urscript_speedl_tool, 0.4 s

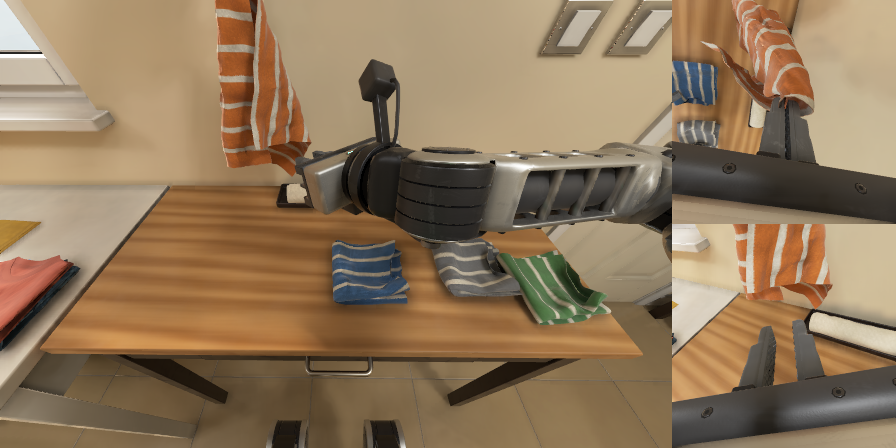R -35 182 302, -55 33 77, 81 -1 58, 18. L -127 -31 449, 0 96 29, 1 -29 96, 2. Base. Head 0 46. Camera 1260, 0 72 70, 100 0 0

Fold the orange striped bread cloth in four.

speedl(in_tool([0.045, -0.062, 0.064, -0.42, -0.02, 0.14]), a=5) # right
rq_move(192) # right
speedl(in_tool([0.000, 0.000, 0.000, 0.00, -0.02, 0.00]), a=5) # left
rq_move(250) # left
set_base([0.000, 0.000, 0.000])
set_head([0.00, 0.00])
